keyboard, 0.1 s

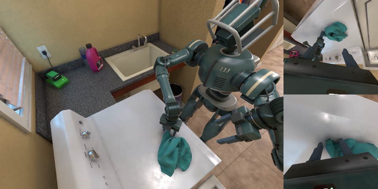R 110 718 385, 0 100 0, 85 0 -52, 53. L 277 502 261, -54 83 15, -27 0 -96, 80. Base. Camera 1686, -5 71 70, 100 8 0

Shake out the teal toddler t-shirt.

R> f3
